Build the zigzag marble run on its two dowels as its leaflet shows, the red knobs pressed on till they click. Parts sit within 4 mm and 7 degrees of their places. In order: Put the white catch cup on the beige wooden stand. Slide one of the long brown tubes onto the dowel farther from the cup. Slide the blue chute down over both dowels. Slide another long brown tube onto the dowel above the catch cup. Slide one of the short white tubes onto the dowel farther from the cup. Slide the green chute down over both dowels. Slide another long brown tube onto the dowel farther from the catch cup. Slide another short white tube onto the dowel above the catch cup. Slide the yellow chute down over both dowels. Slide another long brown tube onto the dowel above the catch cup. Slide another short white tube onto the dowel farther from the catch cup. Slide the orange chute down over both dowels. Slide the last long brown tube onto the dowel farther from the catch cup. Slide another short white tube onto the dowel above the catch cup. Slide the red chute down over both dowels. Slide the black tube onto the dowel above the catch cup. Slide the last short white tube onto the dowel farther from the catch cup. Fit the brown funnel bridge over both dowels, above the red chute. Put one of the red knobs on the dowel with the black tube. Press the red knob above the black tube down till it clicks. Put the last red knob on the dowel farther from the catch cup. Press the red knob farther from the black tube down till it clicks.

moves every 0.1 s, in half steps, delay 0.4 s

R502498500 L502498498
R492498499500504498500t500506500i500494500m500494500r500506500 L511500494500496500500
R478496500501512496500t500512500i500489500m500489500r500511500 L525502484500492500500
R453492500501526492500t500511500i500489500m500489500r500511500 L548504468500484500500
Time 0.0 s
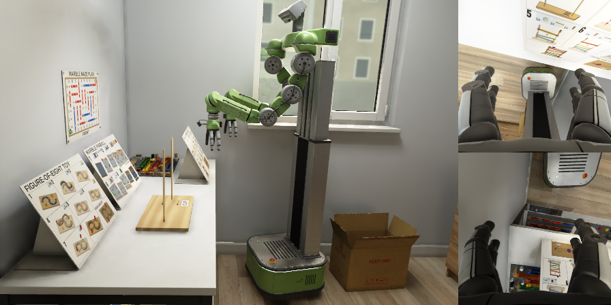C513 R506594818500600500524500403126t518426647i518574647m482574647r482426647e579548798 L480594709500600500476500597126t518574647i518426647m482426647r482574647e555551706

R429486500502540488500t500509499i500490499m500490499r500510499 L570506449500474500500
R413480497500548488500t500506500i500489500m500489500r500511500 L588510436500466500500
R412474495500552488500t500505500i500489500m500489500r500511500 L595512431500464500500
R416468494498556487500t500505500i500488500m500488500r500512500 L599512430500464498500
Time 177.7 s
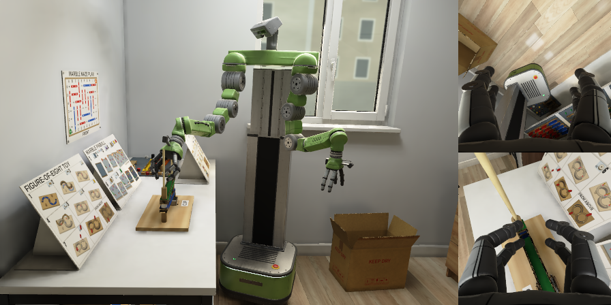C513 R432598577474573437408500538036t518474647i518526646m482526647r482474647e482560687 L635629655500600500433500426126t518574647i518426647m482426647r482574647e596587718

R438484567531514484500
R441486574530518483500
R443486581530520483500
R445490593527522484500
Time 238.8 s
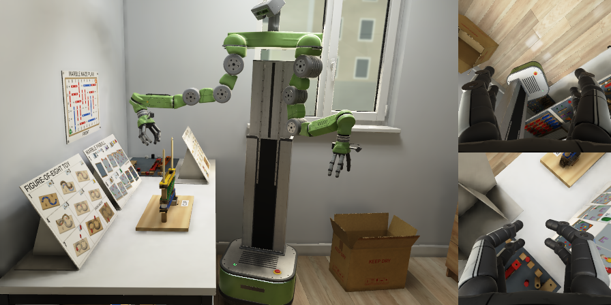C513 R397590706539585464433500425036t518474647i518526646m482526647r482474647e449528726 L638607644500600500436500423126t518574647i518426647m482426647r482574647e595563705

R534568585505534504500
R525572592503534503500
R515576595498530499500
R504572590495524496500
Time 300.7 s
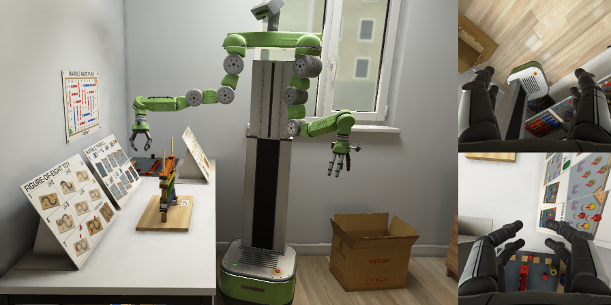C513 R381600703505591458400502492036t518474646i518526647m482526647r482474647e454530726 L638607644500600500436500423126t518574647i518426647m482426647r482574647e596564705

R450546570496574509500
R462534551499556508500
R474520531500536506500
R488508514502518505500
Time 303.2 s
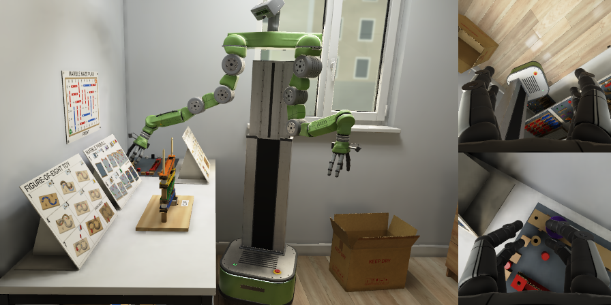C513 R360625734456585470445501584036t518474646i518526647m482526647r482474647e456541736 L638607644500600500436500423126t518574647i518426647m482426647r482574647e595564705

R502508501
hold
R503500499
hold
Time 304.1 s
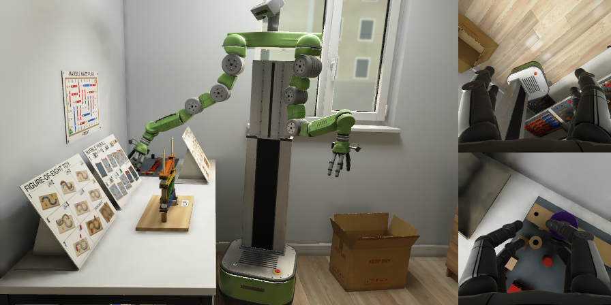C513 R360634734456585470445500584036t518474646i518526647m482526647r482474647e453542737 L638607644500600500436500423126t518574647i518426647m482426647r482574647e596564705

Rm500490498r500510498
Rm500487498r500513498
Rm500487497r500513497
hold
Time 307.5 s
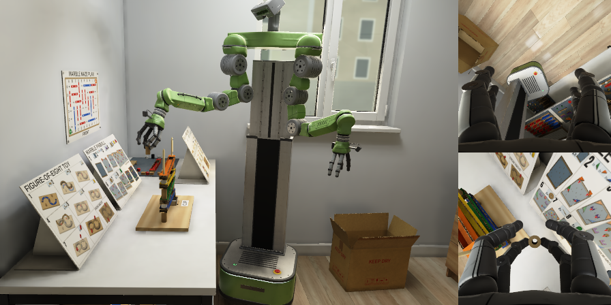C513 R406579633470585457418500557036t518474646i518526647m482516649r482483649e486532709 L638607644500600500436500423126t518574647i518426647m482426647r482574647e596564705

R546458389498490499500
R547458390498492499500
R550458389500492500500
R552460389499490502500
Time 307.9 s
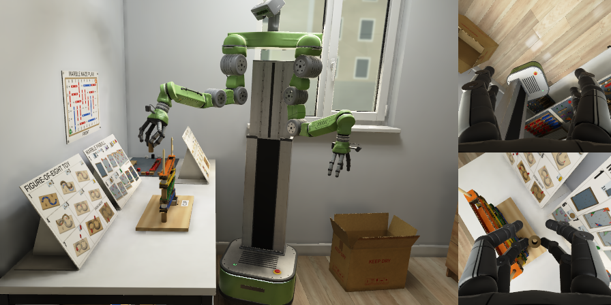C513 R415571609473585455414500551036t518474646i518526647m482516649r482483649e482527697 L638607644500600500436500423126t518574647i518426647m482426647r482574647e596564705

R551460391497490501500
R551462396498490499500e500468422 Le501498498
R548464405498490499500e501470425
R537472431e501474444 Le500496500
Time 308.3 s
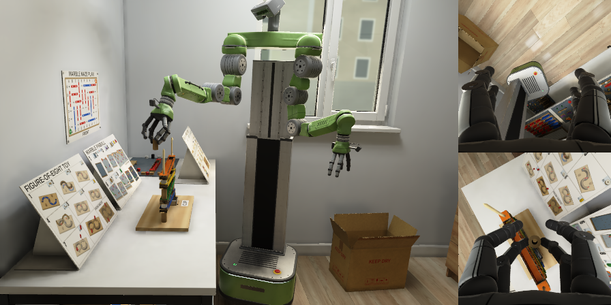C513 R425562584476585453411500546036t518474646i518526647m482516649r482483649e480520682 L638607644500600500436500423126t518574647i518426647m482426647r482574647e595564705

R524482458497496501500
R510490480
R502496494
R499496502
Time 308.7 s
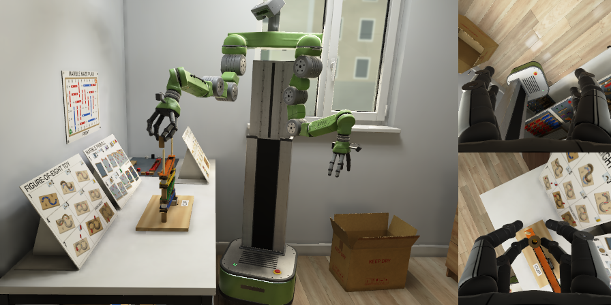C513 R436555563480585452408500540036t518474646i518526647m482516649r482483649e479511665 L638607644500600500436500423126t518574647i518426647m482426647r482574647e595564705

hold
hold
hold
hold
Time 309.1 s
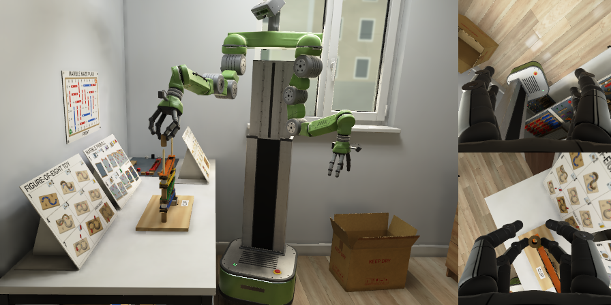C513 R438553558480585451408500539036t518474646i518526647m482516649r482483649e480508661 L638607644500600500436500423126t518574647i518426647m482426647r482574647e595563706

hold
R500498504
R500500506
hold
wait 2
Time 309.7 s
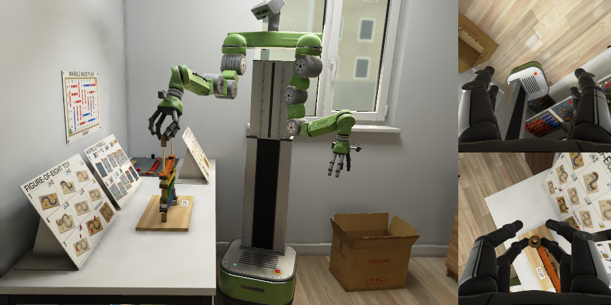C513 R438554558480585451408500539036t518474646i518526647m482516649r482483649e480508661 L638607644500600500436500423126t518574647i518426647m482426647r482574647e595563706

hold
R500502504
R500506504500498500500
R500508504
R501508503
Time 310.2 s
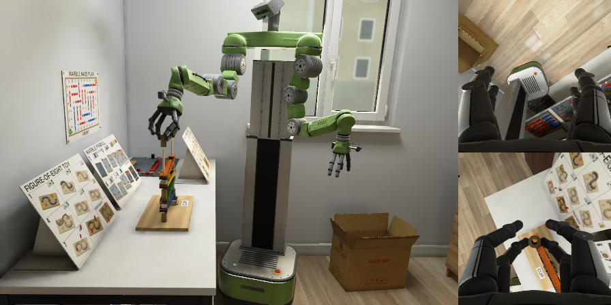C513 R438554559480585451408500539036t518474646i518526647m482516649r482483649e480509661 L638607644500600500436500423126t518574647i518426647m482426647r482574647e595563706

R501510503
R501510503
R501510503
R501508503
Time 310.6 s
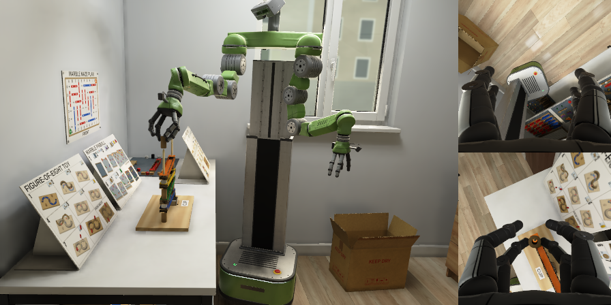C513 R438555559480585451407500538036t518474646i518526647m482516649r482483649e480509661 L638607644500600500436500423126t518574647i518426647m482426647r482574647e595563706

R501508503
hold
R501500503
R501498503
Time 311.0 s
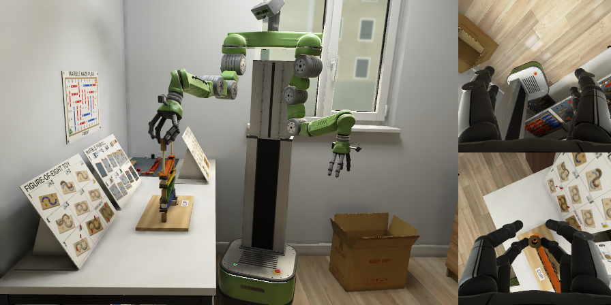C513 R438558559480585451407500538036t518474646i518526647m482516649r482483649e480510661 L638607644500600500436500423126t518574647i518426647m482426647r482574647e595563706

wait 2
R501508503
R501522503
R501544503
R501560503
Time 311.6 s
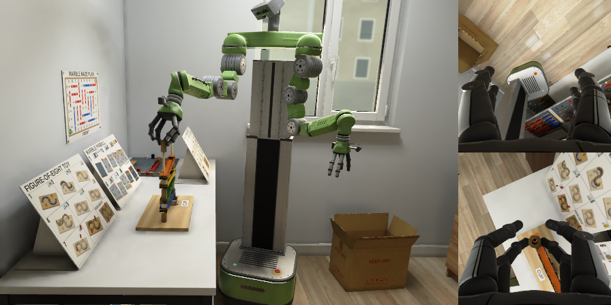C513 R438559559480585451407500538036t518474646i518526647m482516649r482483649e480511661 L638607644500600500436500423126t518574647i518426647m482426647r482574647e595563706

R501568503500502500500
R501564503
R501552503
R500538504
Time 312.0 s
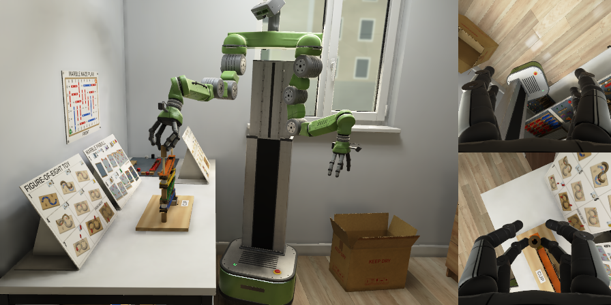C513 R438566559480585451407500538036t518474646i518526647m482516649r482483649e480513661 L638607644500600500436500423126t518574647i518426647m482426647r482574647e595563706

R500522504
R500510504
R501502503
hold
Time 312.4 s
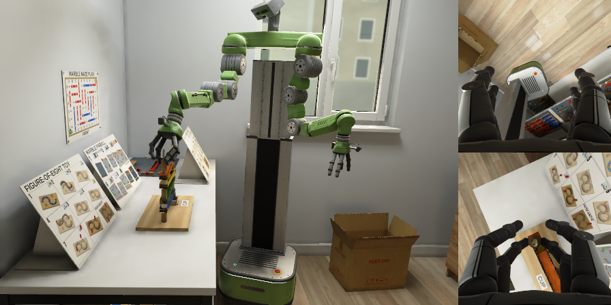C513 R438578559480585451408500539036t518474646i518526647m482516649r482483649e480518661 L638607644500600500436500423126t518574647i518426647m482426647r482574647e595563706

hold
hold
Rm500511500r500490500
Rm500510499r500489500
hold
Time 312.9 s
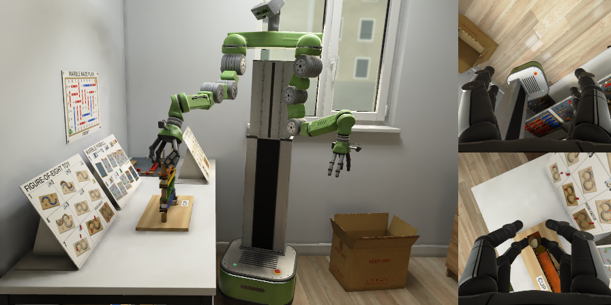C513 R438581559480585451408500539036t518474646i518526647m482516649r482483649e480519661 L638607644500600500436500423126t518574647i518426647m482426647r482574647e595563706

Rm500507499r500493499
Rm500502499r500499498
hold
Rm500499499
hold
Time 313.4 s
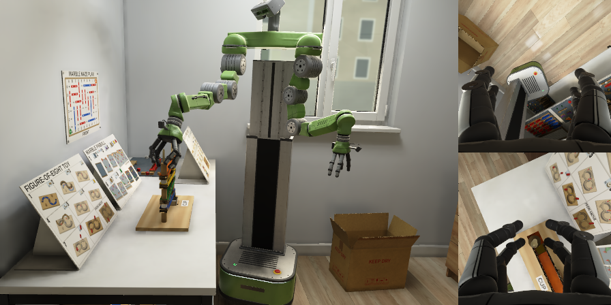C513 R438581559480585451408500539036t518474646i518526647m482525648r482474649e480519661 L638607644500600500436500423126t518574647i518426647m482426647r482574647e595563706

hold
R501490503
R501478503
R501462503
R500450504
R501440507502498501500
R504440512503494499500
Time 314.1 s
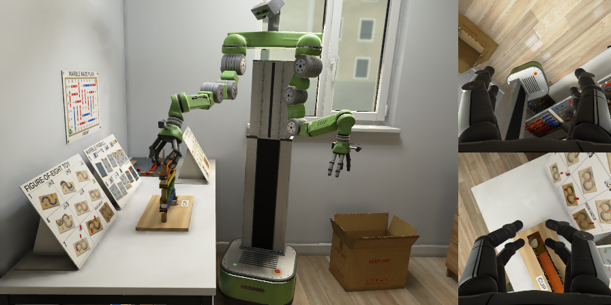C513 R438580559480585451408500539036t518474647i518526647m482526647r482474647e480519661 L638607644500600500436500423126t518574647i518426647m482426647r482574647e595563706

R508448529505482498500
R508460549510470497500
R505474567512458496500
R500488578514450497500
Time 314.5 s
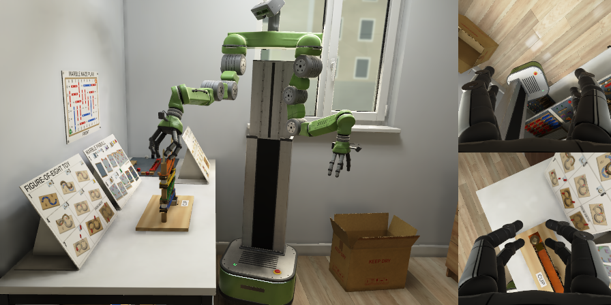C513 R438571559480585451408500538036t518474647i518526647m482526647r482474647e480516662 L638607644500600500436500423126t518574647i518426647m482426647r482574647e595563706

R491502581518446499500
R481510577518444499500
R472518573520444499500
R467522569519446501500e462498502
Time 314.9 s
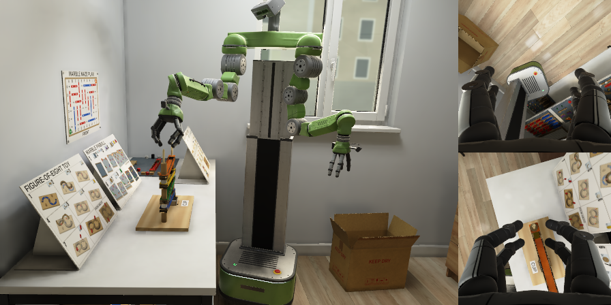C513 R439562568490588453402499519036t518474647i518526647m482526647r482474647e479514668 L638607644500600500436500423126t518574647i518426647m482426647r482574647e595563706

R463526563517446505500e463508496 Le501502498
R460528559517446507500e464504494
R459528557516446509500e467496491
R459532552516446509500
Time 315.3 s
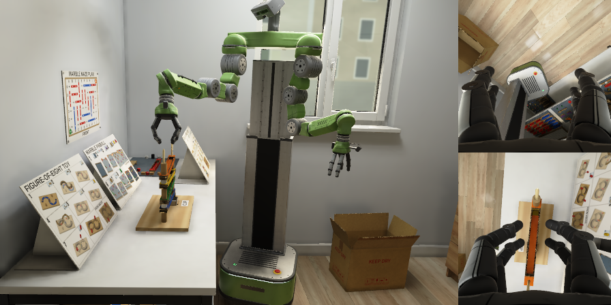C513 R436564584507593463402499480036t518474647i518526647m482526647r482474647e473513673 L638607644500600500436500423126t518574647i518426647m482426647r482574647e595563706

R459530548513446510500
R458530543513446512500
R458530539511448515500
R460528533508448516500
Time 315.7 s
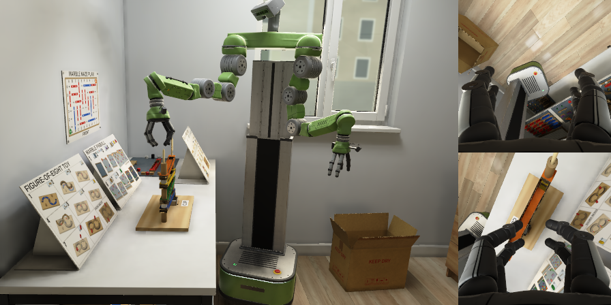C513 R428570597514597479417499444036t518474647i518526647m482526647r482474647e466514672 L638607644500600500436500423126t518574647i518426647m482426647r482574647e595564705

R464528531507448516500
R463526528507446516500
R463526528506446518500
R464524524503448519500
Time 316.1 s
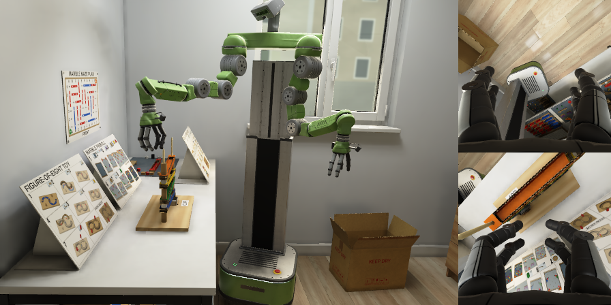C513 R419577606511599493445500416036t518474647i518526647m482526647r482474647e461515671 L638607644500600500436500423126t518574647i518426647m482426647r482574647e595564705

R466522520499450517500
R469518518498452514500
R478514512499462513500
R485508509499476508500
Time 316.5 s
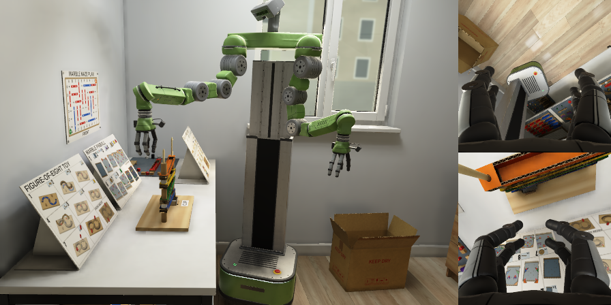C513 R410583612502600500482500402036t518474647i518526647m482526647r482474647e460519671 L638607644500600500436500423126t518574647i518426647m482426647r482574647e595564705

R493502506500488504500
hold
hold
hold
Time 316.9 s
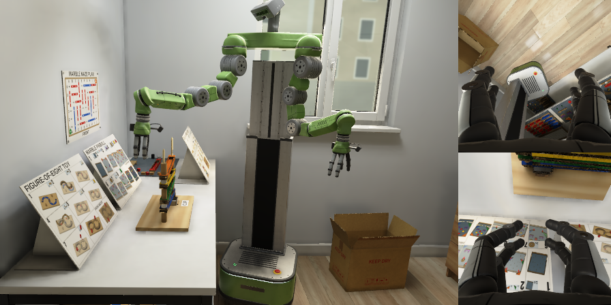C513 R403587616492600499515500401036t518474647i518526647m482526647r482474647e460525674 L638607644500600500436500423126t518574647i518426647m482426647r482574647e595564705

hold
hold
R504498502
hold
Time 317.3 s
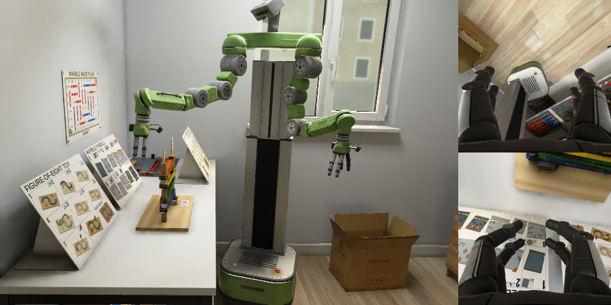C513 R402588616490599498520500402036t518474647i518526647m482526647r482474647e460526674 L638607644500600500436500423126t518574647i518426647m482426647r482574647e595564705

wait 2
B499500496
B495501485
B489502469
R502496505 B482503453
B478504441
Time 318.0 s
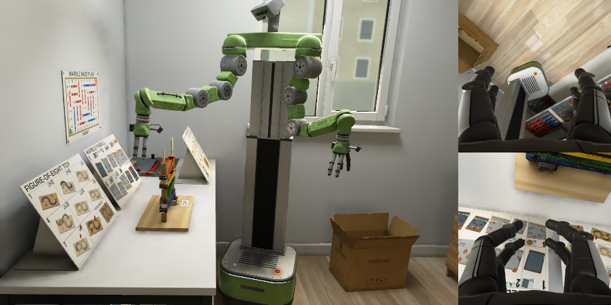C513 R402588616490599498520500402036t518474647i518526647m482526647r482474647e461526674 L638607644500600500436500423126t518574647i518426647m482426647r482574647e595564705

B475505433
B474505430
B474505431
B477505436
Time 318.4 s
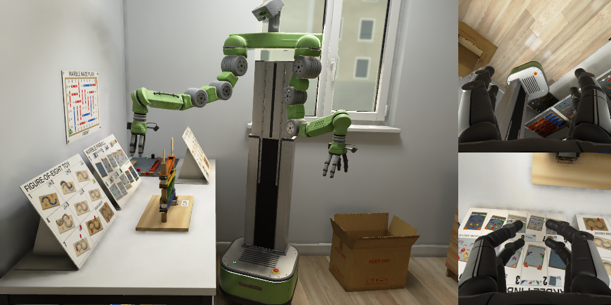C513 R393588637490599500510501400036t518474647i518526647m482526647r482474647e458526687 L631607641500600500428500430126t518574647i518426647m482426647r482574647e595564706

B480504445
B485503458
B491502474
B497500488
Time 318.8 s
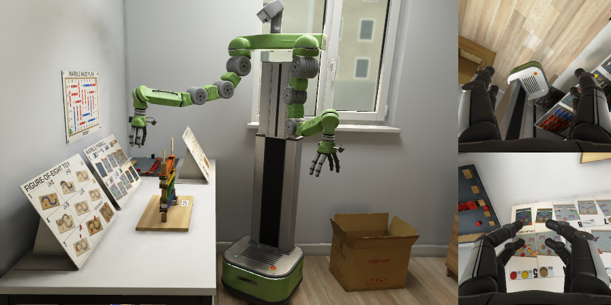C513 R384588683490599501490500401036t518474647i518526647m482526647r482474647e457526717 L617606639500600500416500446126t518574647i518426647m482426647r482574647e595564709

B499496488
B499491475
B497486457
B496481444
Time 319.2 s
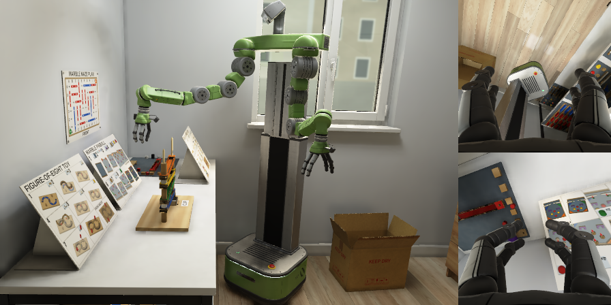C513 R382588707490599502479500402036t518474647i518526647m482526647r482474647e459526736 L609606638500600500411500455126t518574647i518426647m482426647r482574647e595564710

B495478435
B495476430
B495476429
B495478433
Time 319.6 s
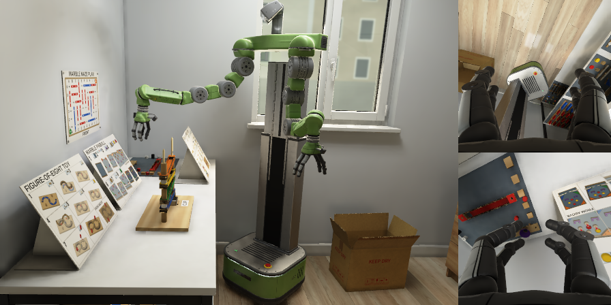C513 R377588726490599504470501405036t518474647i518526647m482526647r482474647e456526747 L596607637500600500407500463126t518574647i518426647m482426647r482574647e590564711

B495481443
B497485455
B498491471
B499496487
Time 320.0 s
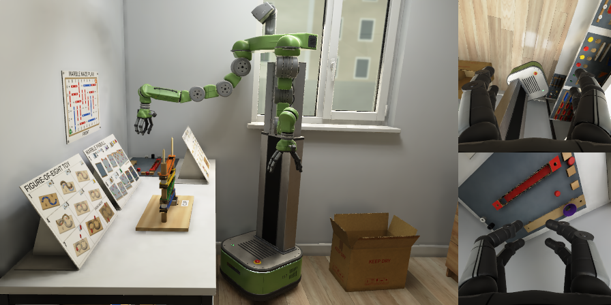C513 R370588776491599505451500413036t518474647i518526647m482526647r482474647e453526778 L567606644500600500401500483126t518574647i518426647m482426647r482574647e577564717

hold
hold
hold
hold
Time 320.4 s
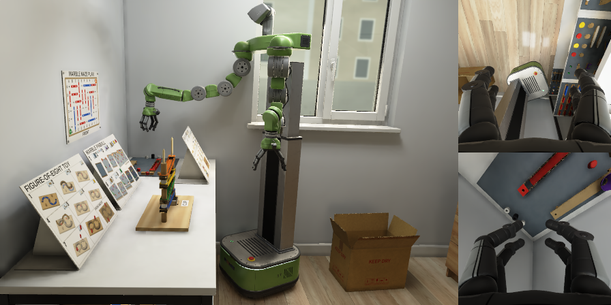C513 R371588803492600506442500419036t518474647i518526647m482526647r482474647e454526799 L552606650500600500400500495126t518574647i518426647m482426647r482574647e568564721

hold
hold
R503508501e497508499 L503510501e499510498
R504524498e497526499 L502528499e499528498
